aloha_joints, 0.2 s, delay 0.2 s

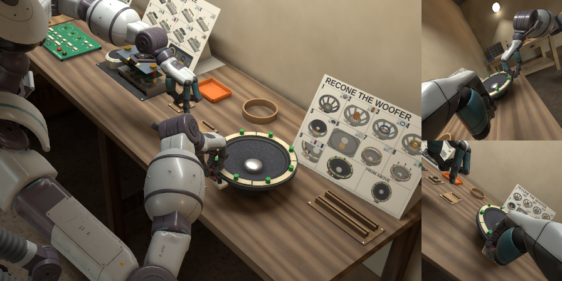R joints 81 53 -55 132 47 -77 44, 622 -108 123, 8 2 -100, 89 44 8, 1, tips 22 48 153, 34 67 154, 9 70 155. L joints 118 71 -97 125 96 -28 -4, 625 150 168, 11 -33 -94, -57 75 -33, 0, tips 29 -54 100, 26 -59 153, 8 -55 93. Torso joints 426. Base. Camera 215 -1285 1172, 26 75 -60, 95 -30 3
[2.062, 1.244, -1.691, 2.174, 1.669, -0.494, -0.076, 0.00, 0.029, -0.054, 0.100, 0.026, -0.059, 0.153, 0.008, -0.055, 0.093, 1.420, 0.916, -0.968, 2.310, 0.814, -1.346, 0.761, 0.01, 0.022, 0.048, 0.153, 0.034, 0.067, 0.154, 0.009, 0.070, 0.155, 0.426, 0.000, 0.000, 0.000]

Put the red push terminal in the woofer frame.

[2.062, 1.244, -1.691, 2.174, 1.669, -0.494, -0.076, 0.00, 0.030, -0.055, 0.100, 0.026, -0.060, 0.153, 0.008, -0.054, 0.093, 1.420, 0.916, -0.968, 2.310, 0.814, -1.346, 0.761, 0.02, 0.022, 0.046, 0.153, 0.034, 0.068, 0.154, 0.009, 0.071, 0.155, 0.426, 0.000, 0.000, 0.000]
